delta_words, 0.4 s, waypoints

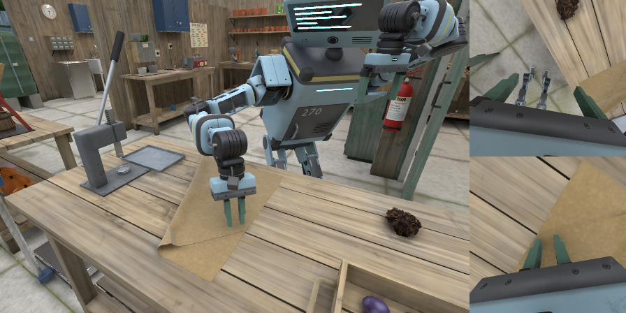R 0 430 478, 7 97 -25, -96 0 -28, 24. L 431 153 707, 0 100 0, -96 0 -27, 110. Camera 464, 0 45 89, 100 1 0

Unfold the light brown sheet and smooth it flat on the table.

R left 1 down 17 L right 0
